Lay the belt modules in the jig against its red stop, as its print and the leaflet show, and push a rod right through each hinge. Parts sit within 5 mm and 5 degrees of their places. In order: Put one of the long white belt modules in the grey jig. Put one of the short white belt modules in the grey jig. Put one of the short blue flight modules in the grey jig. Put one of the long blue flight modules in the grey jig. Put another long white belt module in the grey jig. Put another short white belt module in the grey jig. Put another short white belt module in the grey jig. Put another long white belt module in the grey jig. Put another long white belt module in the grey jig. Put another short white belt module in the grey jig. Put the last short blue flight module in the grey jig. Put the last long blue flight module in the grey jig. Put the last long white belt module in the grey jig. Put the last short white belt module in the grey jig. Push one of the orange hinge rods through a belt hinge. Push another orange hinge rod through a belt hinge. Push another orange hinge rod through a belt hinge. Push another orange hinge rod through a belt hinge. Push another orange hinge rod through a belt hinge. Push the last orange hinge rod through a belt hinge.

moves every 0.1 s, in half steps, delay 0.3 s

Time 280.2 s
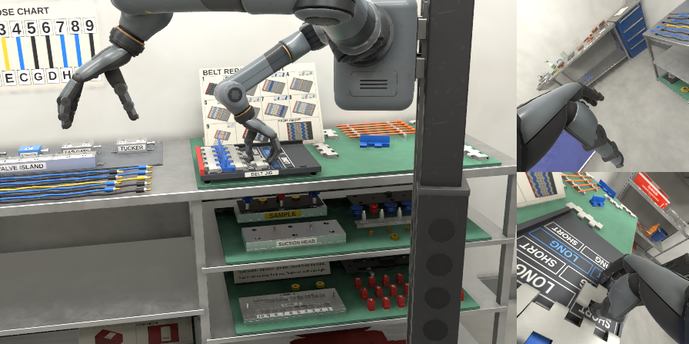C518 R499636700485599501598514514040t517519623i526576625m506575624r485571621e544547732 L426563533500600501598500521096t517513622i529394623m506393625r482393621e526508490

R505498486t500499500r500504500
R501498488500500502500
Rt500499500r500502500
Rm500501500
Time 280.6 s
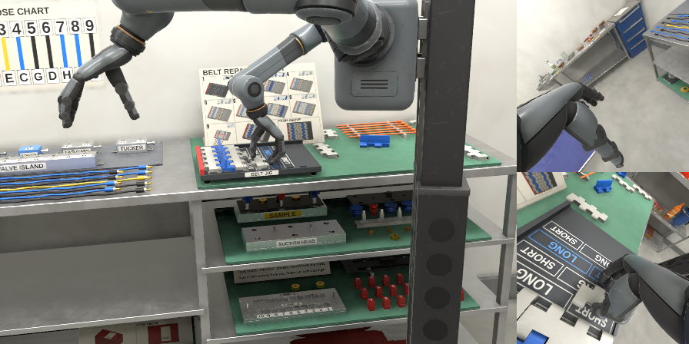C518 R500634699468595503594531514040t517519623i526576625m506575624r485572621e552541736 L426562533500600501598500521096t517513622i529394623m506393625r482393621e526508490

hold
hold
R490502497
R482502496
R480502496
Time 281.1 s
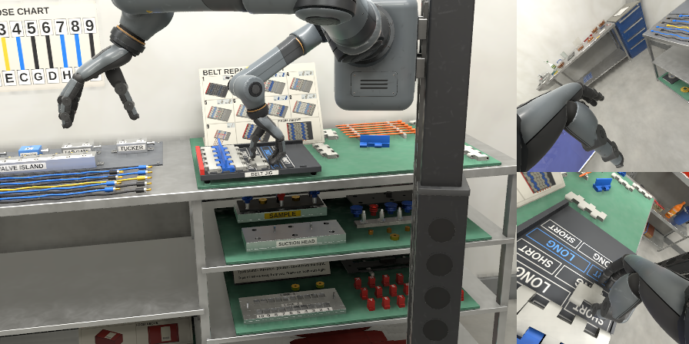C518 R500634698467594503594532514041t517518623i526575625m506576624r485576621e552541736 L426562533500600501598500521096t517513622i529394623m506393625r482393621e526508490

R484500498
R484500498
R482500496
R482500496
